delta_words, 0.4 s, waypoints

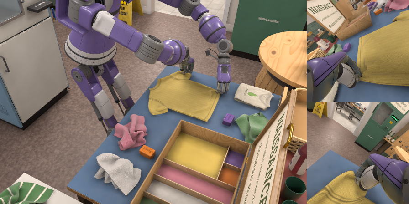R 174 884 1234, 0 100 1, 52 -1 85, 0, tips 16 48 119, 20 60 125, 4 57 123, -12 56 122. L 338 885 1089, 0 100 0, 2 0 100, 0, tips 16 -53 117, 22 -57 123, 5 -56 122, -12 -58 122. Base. Camera 1699, 0 66 75, 100 0 0

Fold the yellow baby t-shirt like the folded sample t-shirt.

R left 2 down 2 near 4 tipaway 0t503523487i500478491m500491496r500498500 L down 1 near 4t503482490i497519493m500507498r500504500 B500500500
